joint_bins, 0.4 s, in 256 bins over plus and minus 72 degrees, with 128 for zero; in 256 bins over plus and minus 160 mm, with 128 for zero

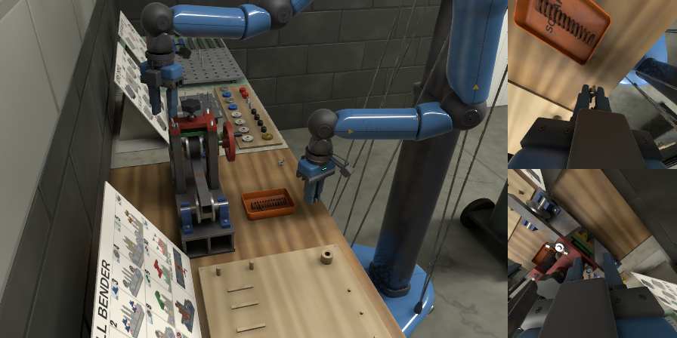R joints -17 49 50 3 -96 -37, 681 -26 292, 4 6 -100, 81 -59 0, 38. L joints -18 -17 104 0 -85 -50, 319 139 74, 3 -1 -100, -93 -38 -2, 15. Torso joints 845. Base. Camera 693 954 758, -21 -80 -56, -97 24 1

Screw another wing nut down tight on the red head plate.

135 124 137 129 124 121 104 142 134 149 127 108 123 0 128 128 128 128
